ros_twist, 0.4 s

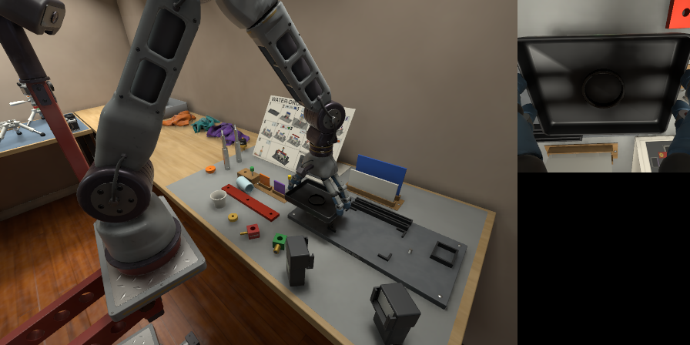R 757 -151 857, 1 1 -100, -12 99 1, 126, tips 18 -85 139, 18 85 140, -18 85 139, -18 -86 139. Base. Camera 306 -517 1291, 48 71 -52, 81 -59 -6

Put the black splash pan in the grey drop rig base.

twist: {linear: {x: 0.123, y: -0.255, z: -0.019}, angular: {x: 0.00, y: 0.00, z: 0.00}}
gripper: {position: 0.086}
thumb: {thumb_x: 0.000, thumb_y: 0.019, thumb_z: 0.007}
index: {index_x: 0.000, index_y: -0.022, index_z: 0.004}
middle: {middle_x: 0.000, middle_y: -0.020, middle_z: 0.004}
ring: {ring_x: 0.000, ring_y: 0.020, ring_z: 0.006}
cmd_vel: {linear: {x: 0.000, y: 0.000}, angular: {z: 0.000}}
